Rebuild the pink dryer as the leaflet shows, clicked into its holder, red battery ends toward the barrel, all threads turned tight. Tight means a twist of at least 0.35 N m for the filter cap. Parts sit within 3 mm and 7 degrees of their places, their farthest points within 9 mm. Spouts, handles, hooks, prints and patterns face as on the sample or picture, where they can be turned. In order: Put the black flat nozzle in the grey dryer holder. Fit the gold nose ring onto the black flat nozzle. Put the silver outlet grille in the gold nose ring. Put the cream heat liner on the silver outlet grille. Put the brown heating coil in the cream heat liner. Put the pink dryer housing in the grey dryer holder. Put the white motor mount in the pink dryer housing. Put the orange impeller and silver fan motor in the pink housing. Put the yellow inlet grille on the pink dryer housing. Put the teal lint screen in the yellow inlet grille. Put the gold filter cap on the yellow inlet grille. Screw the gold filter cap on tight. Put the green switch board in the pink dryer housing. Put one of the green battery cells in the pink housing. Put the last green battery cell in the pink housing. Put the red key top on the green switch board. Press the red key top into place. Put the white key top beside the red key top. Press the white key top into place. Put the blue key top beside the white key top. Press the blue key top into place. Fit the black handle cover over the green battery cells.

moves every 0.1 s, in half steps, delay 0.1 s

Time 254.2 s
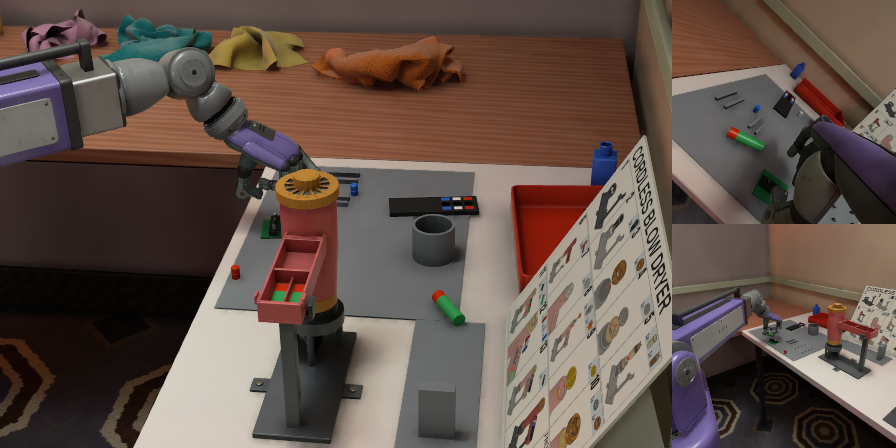C529 R472686605500600500600500494023t516519606i516577605m506536587r491531579l482532571e422636590

R489536498500498500500
R492536498500498500500
R494530499
R496526498
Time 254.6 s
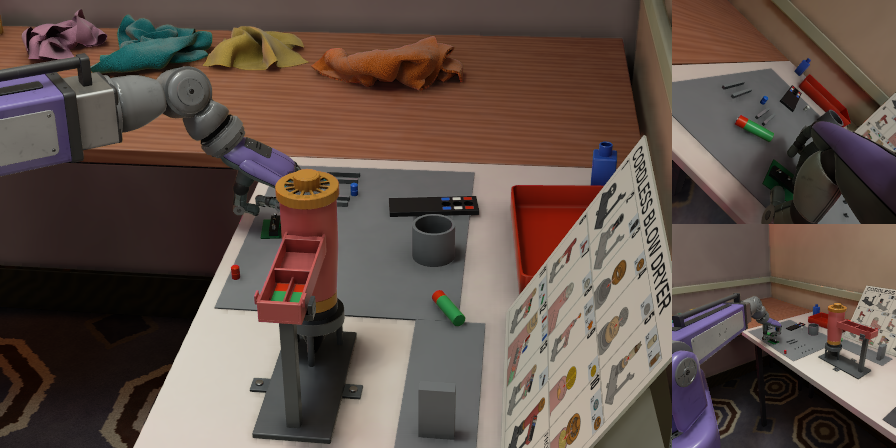C529 R471693604500600500600500496023t516519606i516577605m506536587r491531579l482532571e420641590

R499520498
R499514498
hold
R499502498
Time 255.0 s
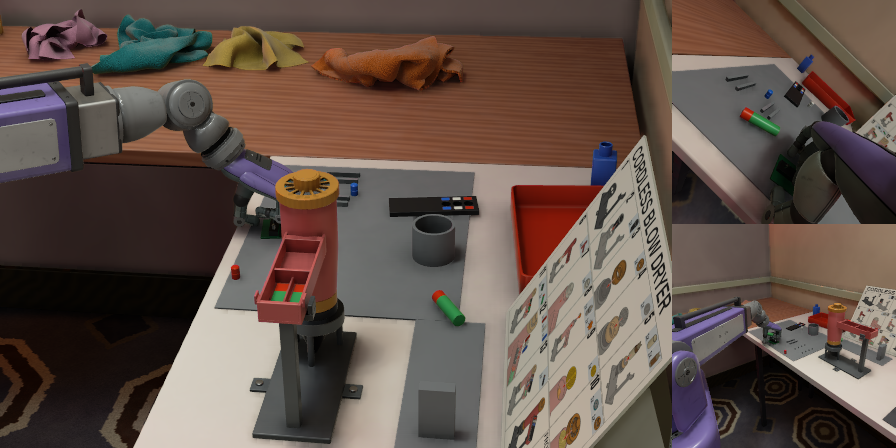C529 R470697604500600500600500496022t516519606i516577605m506536587r491531579l482532571e420645590

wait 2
Rt500503499i500497500
Rt501504498i501495500
hold
Rt501504499i501495500
Rt500505500i500495500
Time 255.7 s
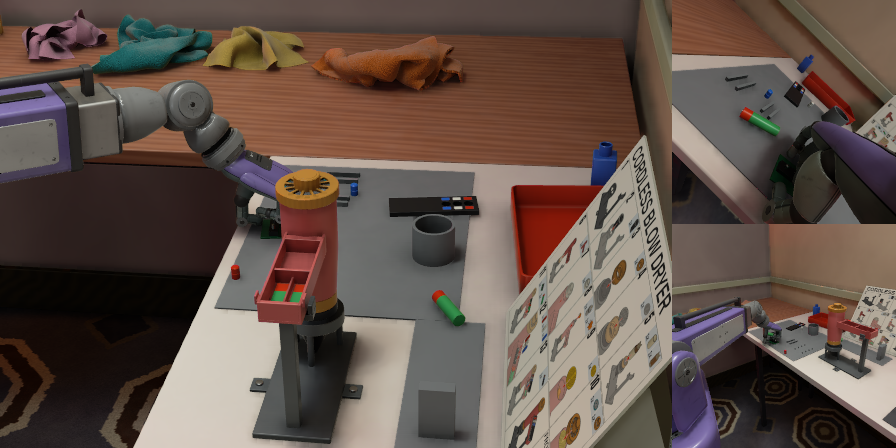C529 R471697604501600500600499496018t517523604i517575605m506536587r491531579l482532571e420645590

Ri500495500
Rt499499500i500495500
Rt500498500i500499500
Rt500501499i501497499m500500499r500499498l501500499
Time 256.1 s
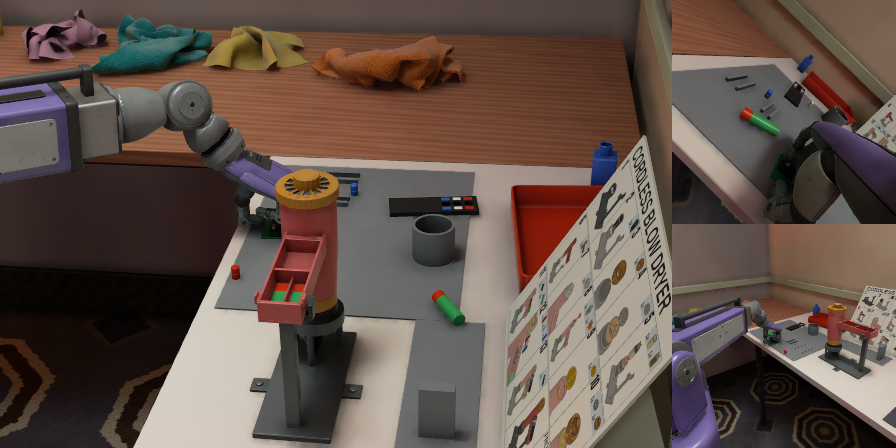C529 R471697604501600500600499496015t517524604i517572605m506536587r491531579l482532571e420645590

Rt501505498i501494498m500498496r500499496l501499497
Rt500506498i501493498m500498496l502499496
Rm500498496r500499496l502499496
Rm500498496r500499496l502500496
Rm500498496r500499496l501499496
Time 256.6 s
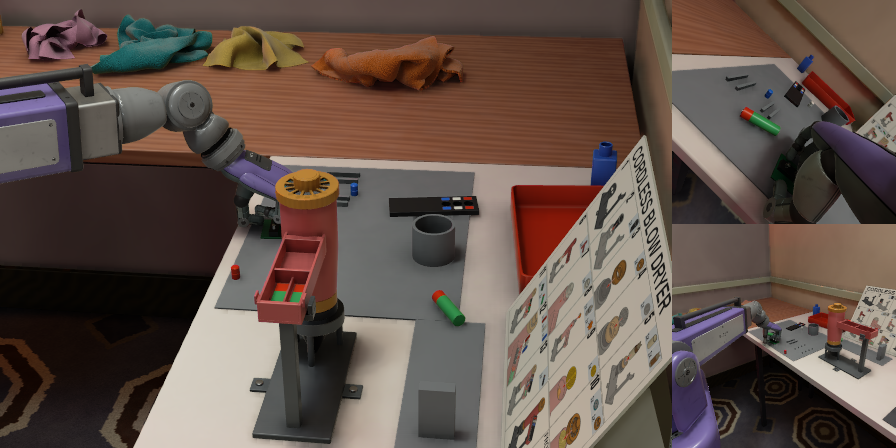C529 R470697604501600500600499496012t517525604i517570604m506534583r492530575l483531567e420645590

R499498498m501499496r500499496l501499496
Rm501499496r500499496l501499496
Rt501506498i501494498m500499496r500499496
Rm500499496r500499496l500500498
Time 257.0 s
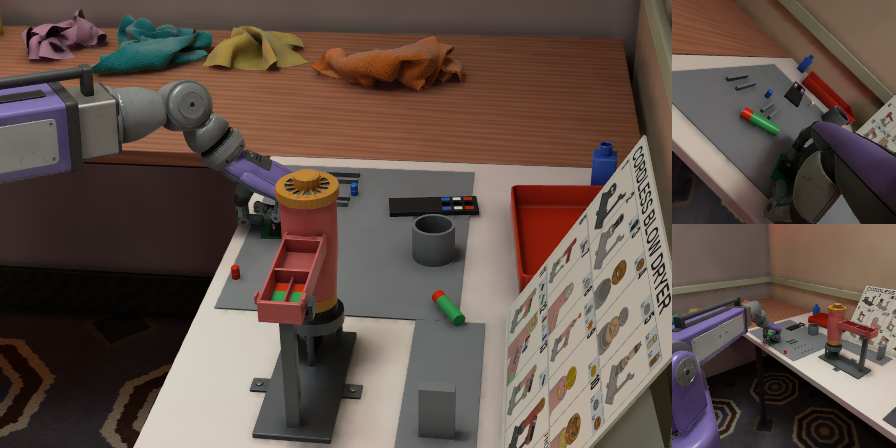C529 R470697604500600500600500496011t517525604i517570605m507532577r492529570l484530561e420645590

Rm500499496r500499496l500501498
R499494498
R499480496t500506498m500500498r500500496l500501499
R502460489502500499500
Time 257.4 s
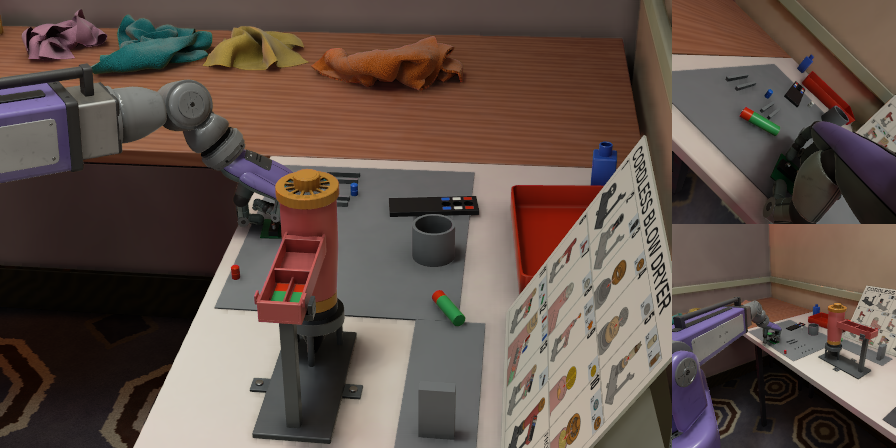C529 R470696604500600500600500496010t518525604i517570605m507531573r492528567l483530558e420644590

R502442475503500501500m500501498l500501499
R504426459506502501500
R505416442507502503500m500501498r500501497
R507408431509502503500
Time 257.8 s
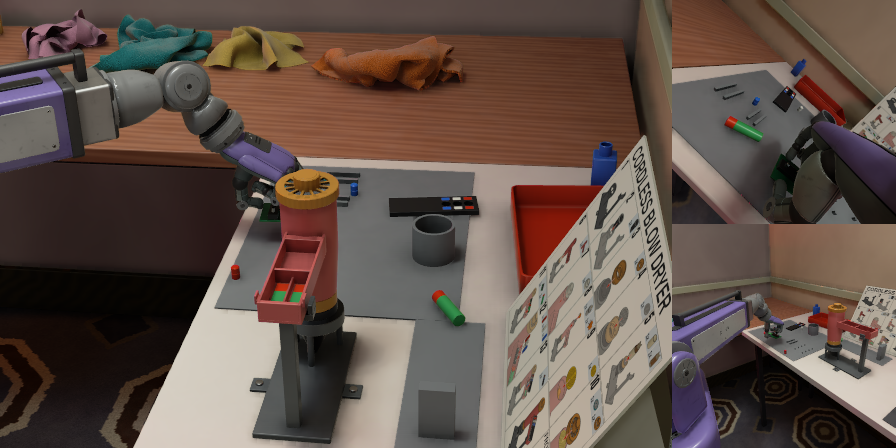C529 R471686600500600502600500496011t518525604i517570605m507532571r492528565l483531557e420636585

R510406424509502503500
R511406421509502503500
R511408419509502503500
R510410417509504503500
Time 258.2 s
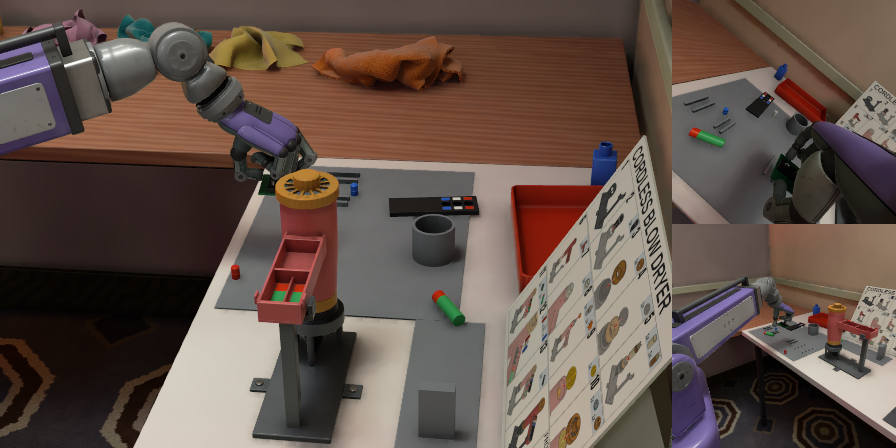C529 R473668586498600508600503494011t518525604i517570605m507532570r492529564l483531556e422621572

R511412414509504503500
R510414412511502502500
R511416411511502502500
R510418410511504502500
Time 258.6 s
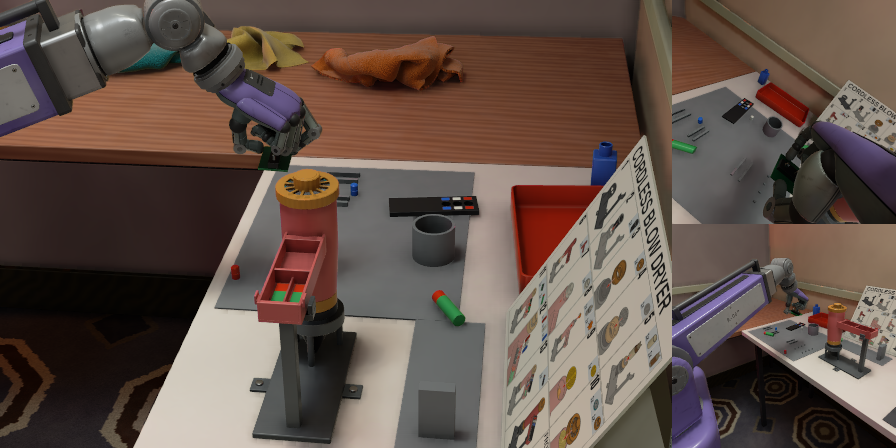C529 R475648567496599517600505493011t518525604i517570605m507532570r492529564l483531556e426604552

R511420407510504505500
R511424404510502505500
R514428400512502504500
R511432397514504503500
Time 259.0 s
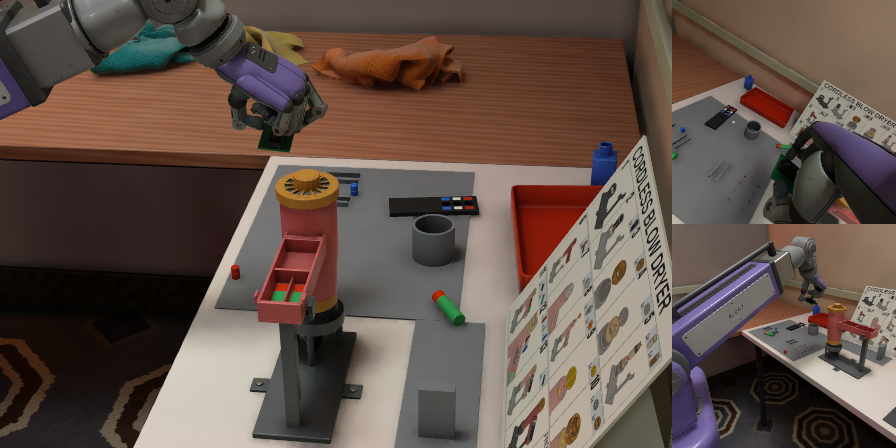C529 R477634552494597523599508491011t518525604i517570605m507532570r492529564l483531556e429594539

R513440391514504503500
R513454389512504504500
R514476383514504503500
R513504389514504503500
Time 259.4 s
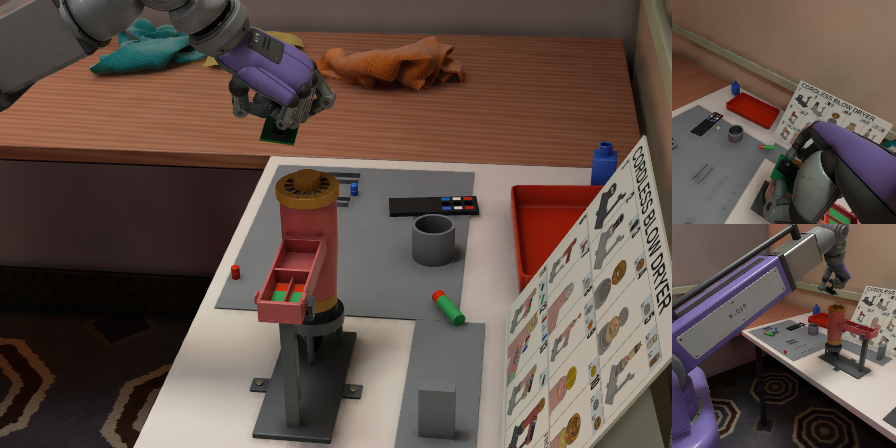C529 R480623531492594532599511490011t518525604i517570605m507532570r492529564l483531556e434584519

R511546404511504502500
R507576431508502502500
R503584460
R501578480
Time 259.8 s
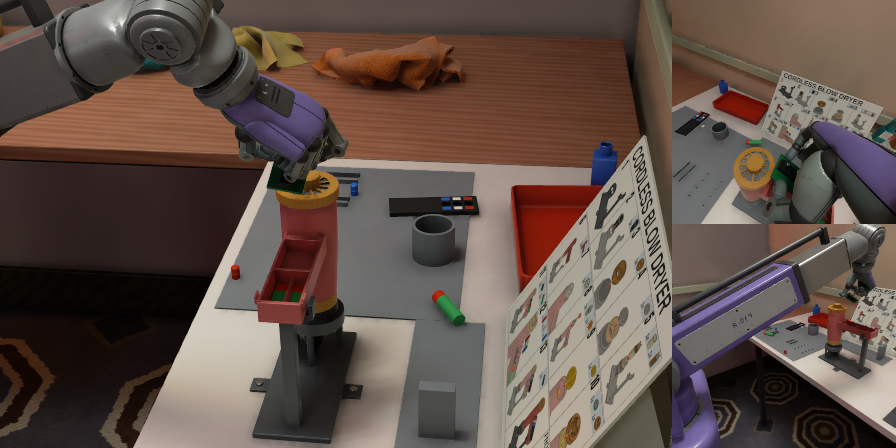C529 R483632512491591541598514489011t517525604i517570605m507532570r492529564l483531556e437595498

R499562491
R498542497
R497520499500500500500
hold
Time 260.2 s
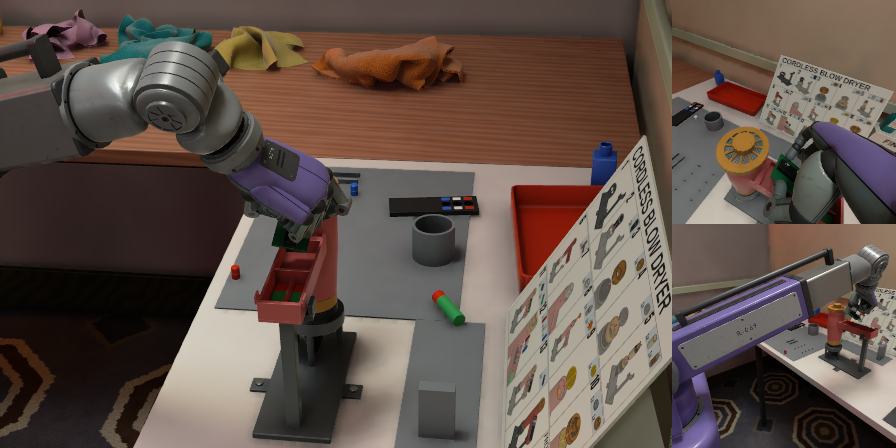C529 R483643510491591541598514489011t517525604i517570605m507532570r492529564l483531556e437603498

hold
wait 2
R499500498500502500500
hold
hold
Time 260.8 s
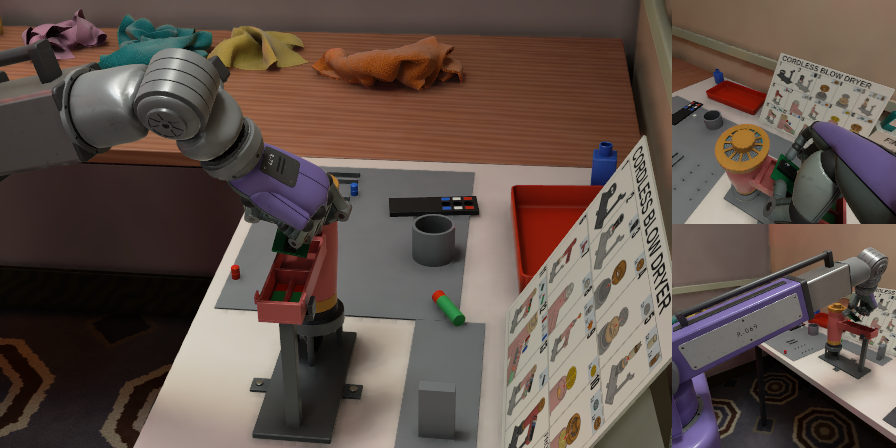C529 R483644510492591541598515488011t517525604i517570605m507532570r492529564l483531556e437603498

hold
R499504506501496497500
R499512513501494494500
R498514511502494496500
R499512506
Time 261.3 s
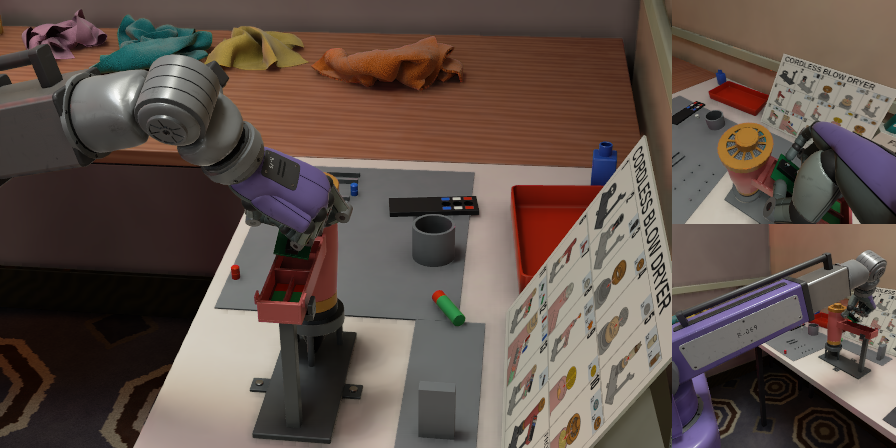C529 R483646511492591541599513491011t517525604i517570605m507532570r492529564l483531556e436604498

R498510501t499505499i501493498
R500508500
R500506500
R502504499499502496500
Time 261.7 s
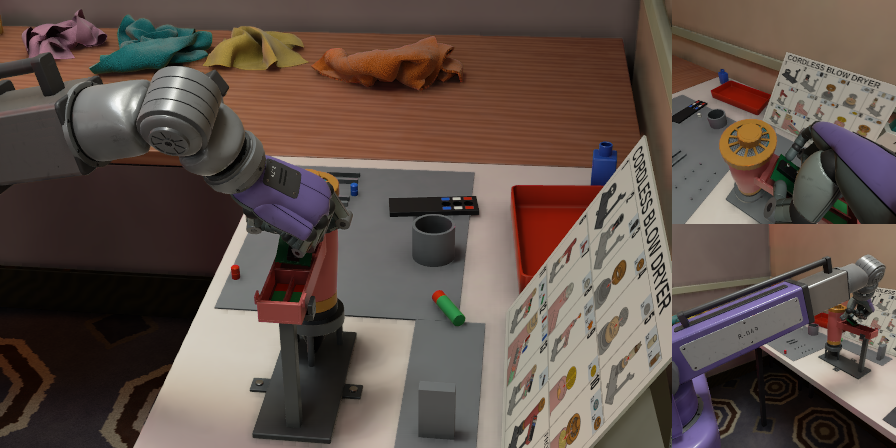C529 R483648512492590542599513492011t517525605i517570605m507532570r492529564l483531556e437607498

R500504500498504489500
R497506499496506483500
R496508501497508481500
R496508501497508481500
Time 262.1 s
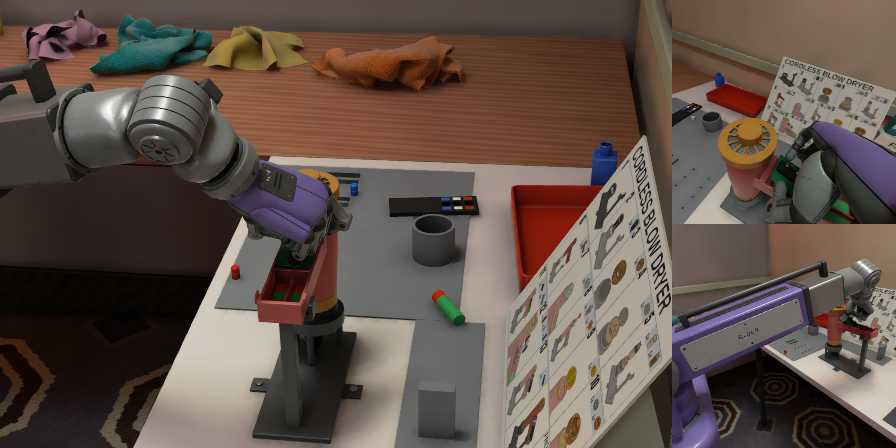C529 R484649512500591541599505489011t517525605i517570605m507532570r492529564l483531556e434609500

R496508501498506487500
R496508498499504491500
hold
hold
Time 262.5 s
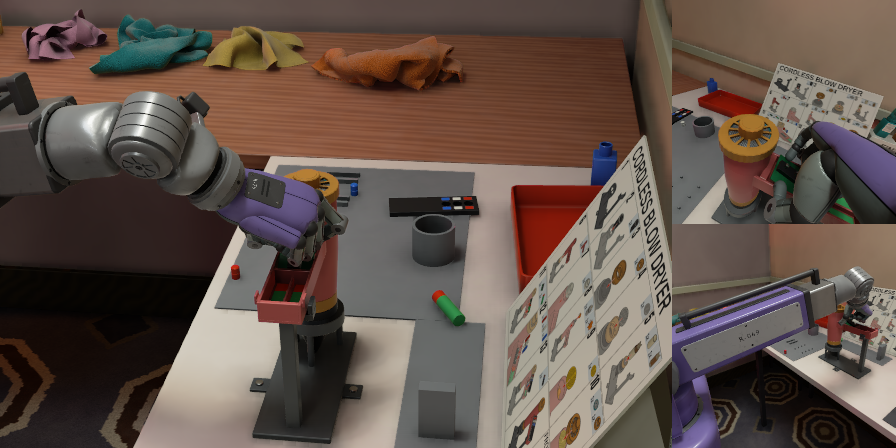C529 R484651512510591539599496485011t517525605i517570605m507532570r492529564l483531556e428613502

R497500499
hold
hold
Rt500503499i501497499
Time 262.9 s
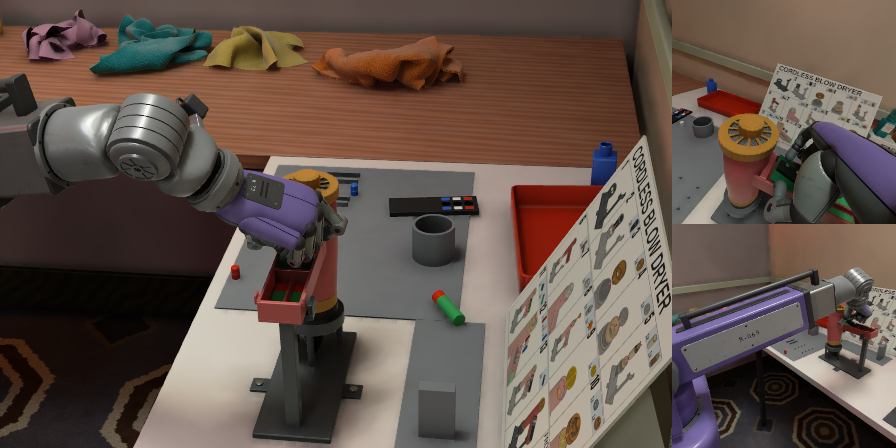C529 R484651512510591539599496485011t517525605i517570605m507532570r492529564l483531556e428613502

Rt500500501i500499500r500500501
Rt500499500i500501500r500500501
Rr500500499
Rt500498500i500502500r500500499
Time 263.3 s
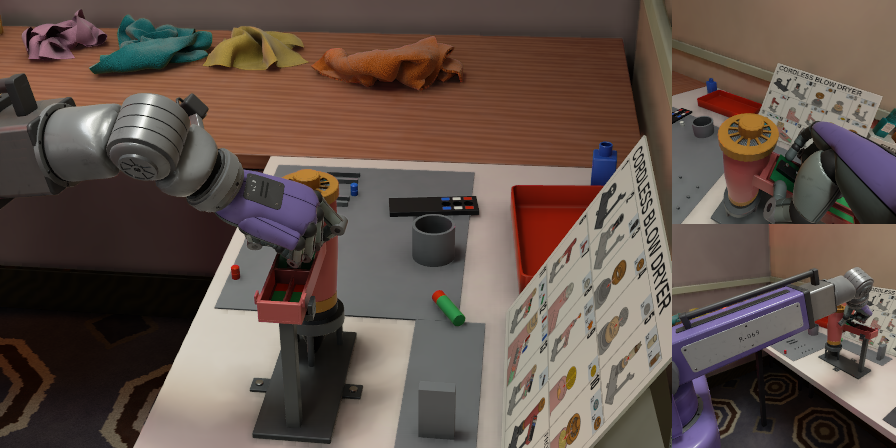C529 R484651512510591539599496485012t517525605i517570605m507532570r492529565l483531556e428613502

Rt500498501m500500501r499500500
Rt499494502i499505500m500500502r500500501l500500501
Rt499493502i499505500m500502508r499501505l500499505
Rt499493502m500502509r500501506l500500509
Rt499497501m500502509l500501510
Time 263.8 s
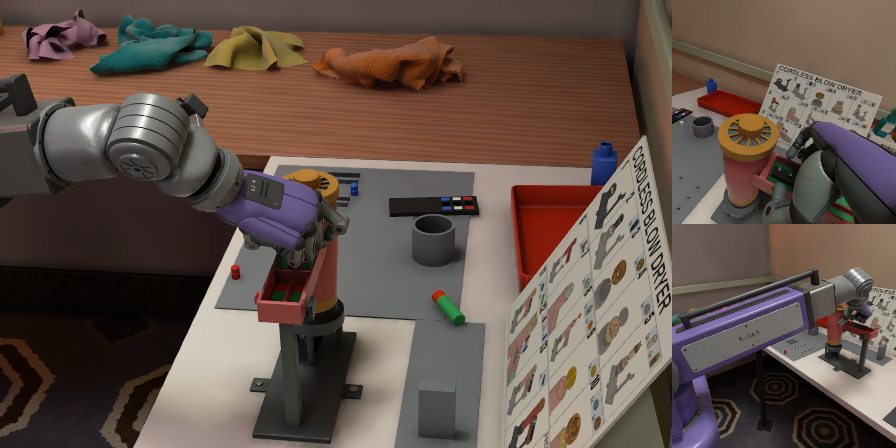C529 R484651512510591539599496485018t517520606i517575605m507532573r492529566l483531558e428613502

Rt500501500i500501500m499502508r500501503l500501506
Rt500502499m499502507r499501503l500501504
Rr499501503
Rr499501503l500501502
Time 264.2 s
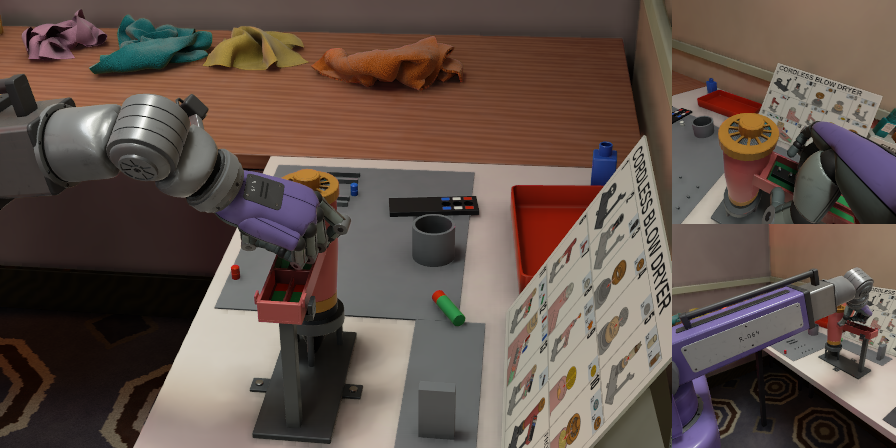C529 R484651512510591539599496485022t516519606i517577605m506535585r492531573l482532566e428614502

Rr500501503l500501502
Rm500501501l500501502
hold
Rr500500501
hold
Rl501500501
Rl501500502
Rl500500501
Rl500500501
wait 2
R499486498
R499468498
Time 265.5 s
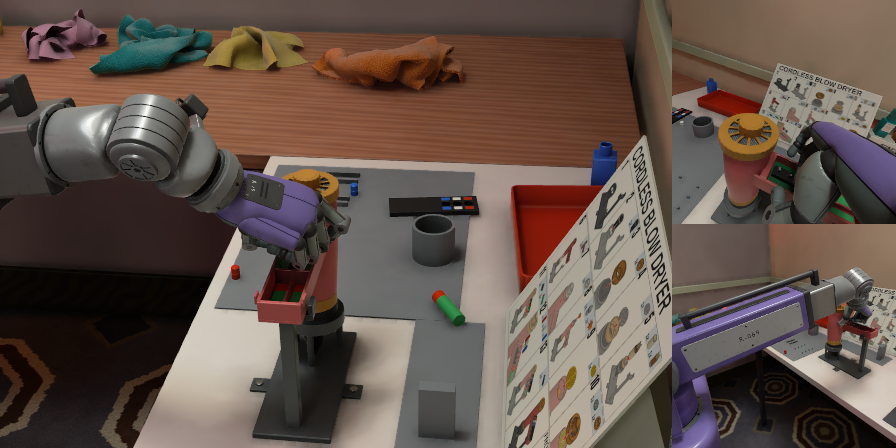C529 R484651512510591539599496485023t516519606i517577605m506536587r491532578l482533570e428614502

R499450498
R498436501
R498436501
R499444498
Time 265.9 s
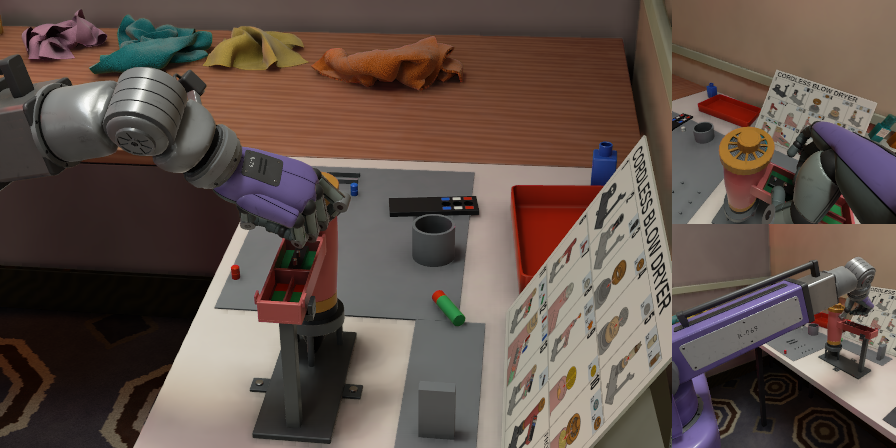C529 R484643512510592539599496485023t516519606i517577605m506536587r491532578l482533570e428607502

R499464498
R499482498
hold
hold
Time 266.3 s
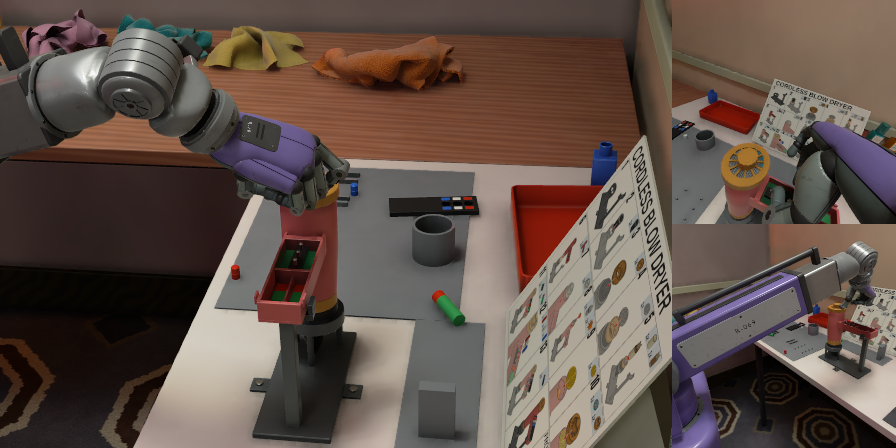C529 R484635512510592539599496485023t516519606i517577605m506536587r491532578l482533570e429600502

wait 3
Rt501498503i500504505m500502505
Rt503490511i499513512m499512520
Rt500480515i502522513m499538534
Rt497475512i504522508m500559530
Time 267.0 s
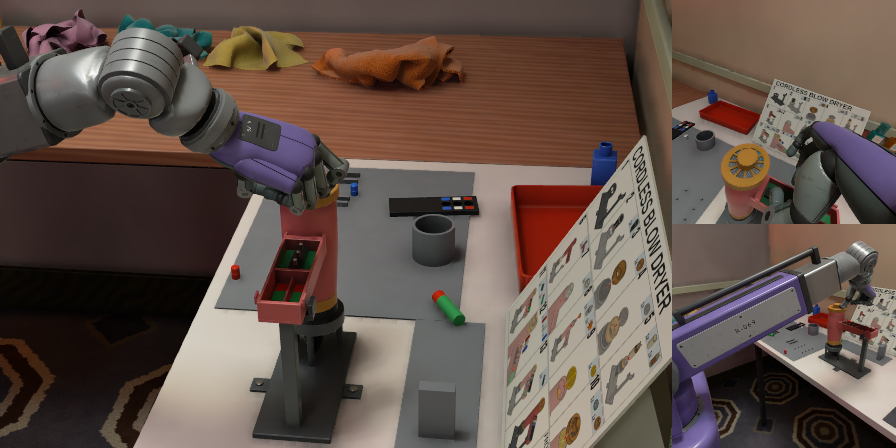C529 R484635512510591539599496485029t517516610i516582611m506539593r491532578l482533570e429600501

Rt499482506i507511504m501556517
Rt501490502i504502501
Rt502495500i504502500m501515499
hold
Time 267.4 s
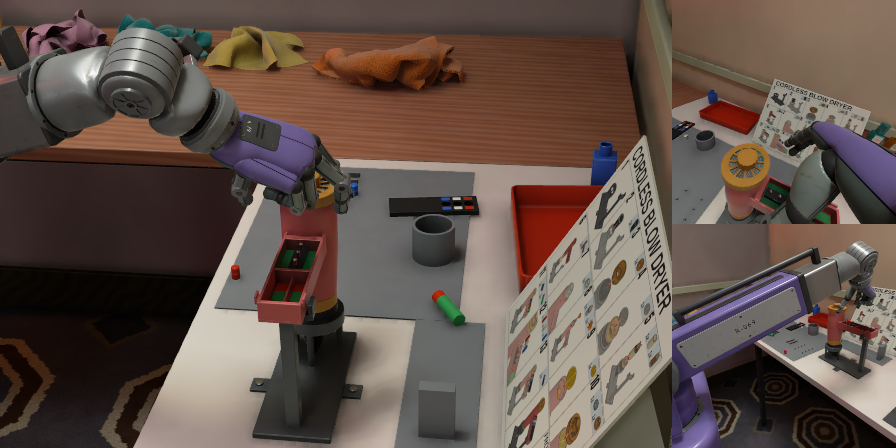C529 R484635512510591539599496485093t517492622i522601620m506602624r491532578l482533570e429600501

R498496501t498502500i501501500m500499500
R498484508t498506500i500496501m500495500
R497472521498498501500t498510500i500492502m500491500
R497472547495494503500t499511500i500490503m500489500
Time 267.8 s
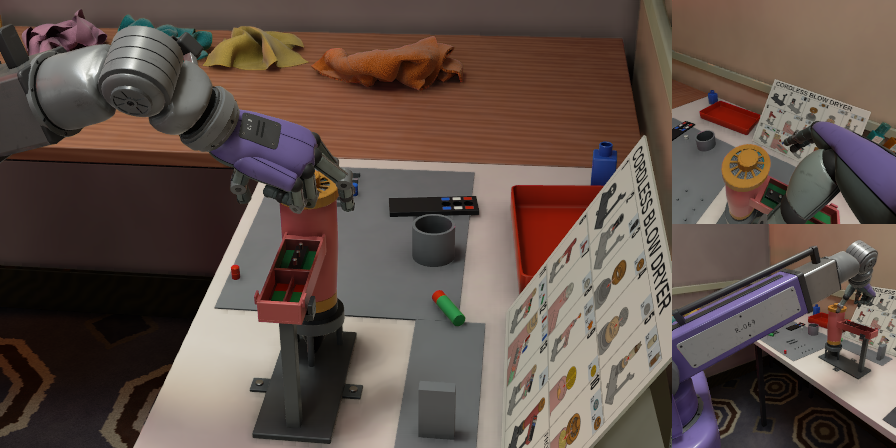C529 R484634512510591539599496485093t516493622i524602620m506603623r491532578l482533570e429599502

R497482572492490503500t499511500i500494502m500489500
R496496596491488501500t500511500i500494502m500489500
R496508610489486502500t500510500i500493501m500489500
R496518618488484500500t500508500i500490501m500489500
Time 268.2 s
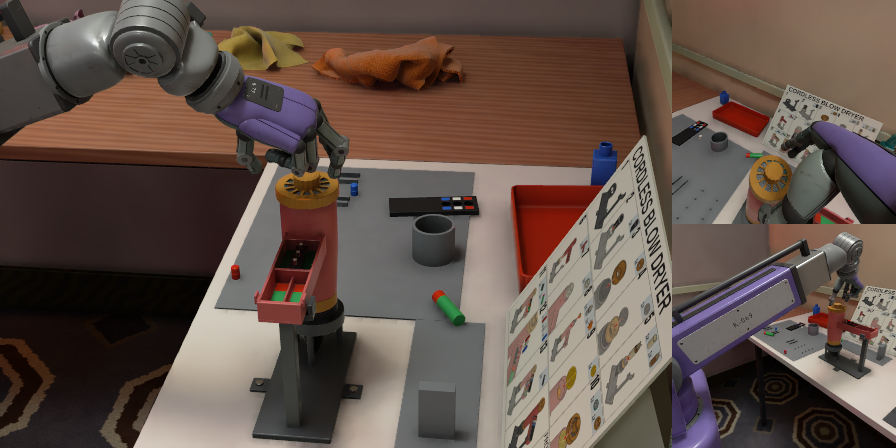C529 R483631525506593535599497491070t515506622i524593622m506590623r491532578l482533570e429595513

R494526619488484500500t500506500i500489501m500488500
R495532616488484500500t500505500i500489500m500488500
R496534615488484500500t500505500i500491500m500494500
R495536616488484500500t500506500m500495500
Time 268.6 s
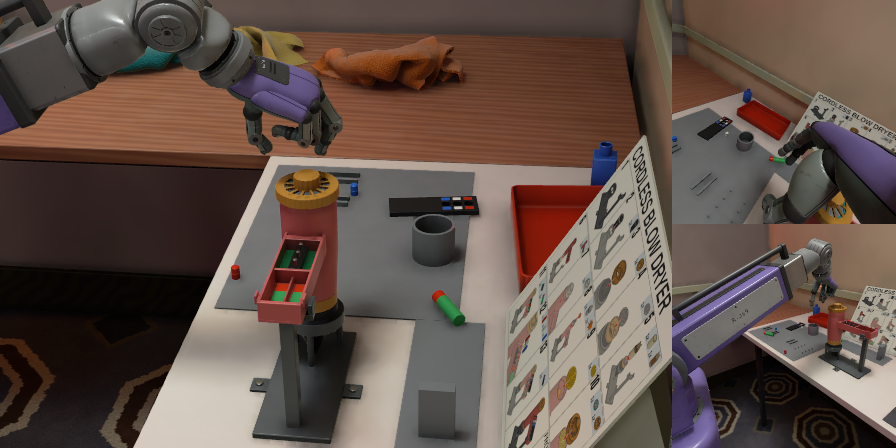C529 R483637551502597526600498503046t515515622i524578623m506573623r491532578l482533570e431600537

R495538613490486499500t500507500i500494500
R495542613490486499500t500503500i500497500m500499500
R494544611490486499500t500507498i499490499m500493498r500499498l501500499
R493546610490486499500t500500499i500498500m500500499r500499500l501500501
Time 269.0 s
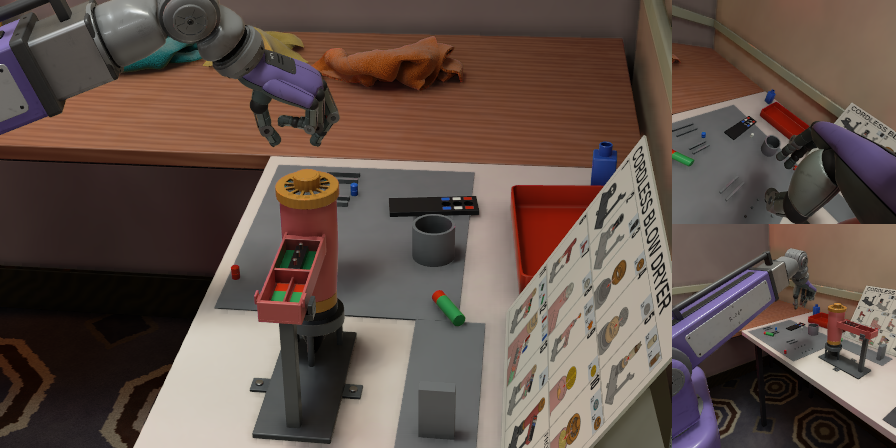C529 R482645574499598518599498513035t515521622i524572623m506571623r491532578l482533570e431605557

R495548609490484499500t500502500m500501500
R496550608490486499500l500500501
R495552606489486498500
R494556604491486497500t500501500
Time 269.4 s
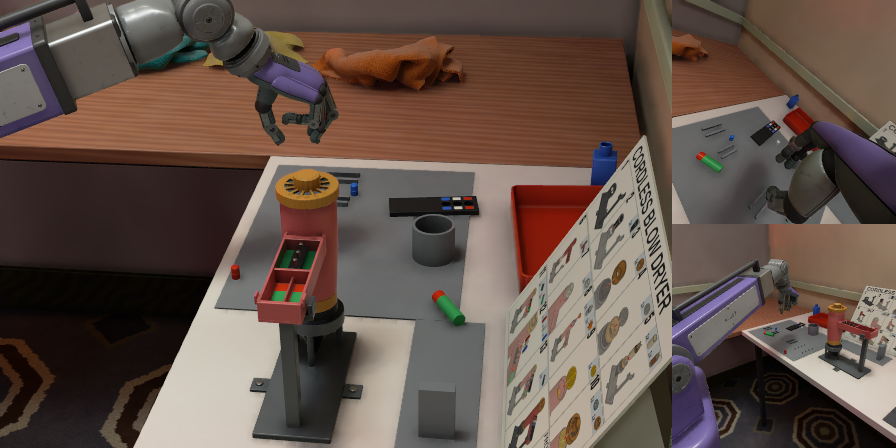C529 R481656596498599510597500523031t515524622i523570623m506570623r492531579l482532571e432613576

R495560601491486497500
R496564596492486498500
R496566589492488498500
R497564572494490499500
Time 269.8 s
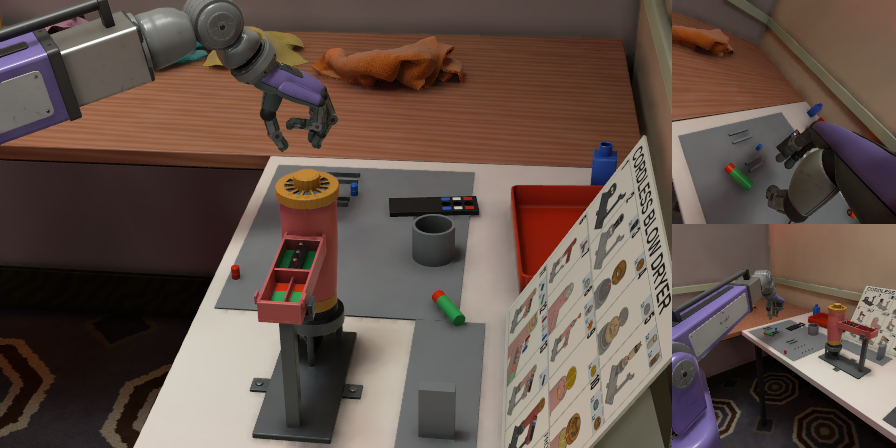C529 R480667614499600504595500531031t515524622i524570623m506571623r492531578l482532570e433620589

R496556553496494498500
R498544530499496498500
R497534517
R498518504
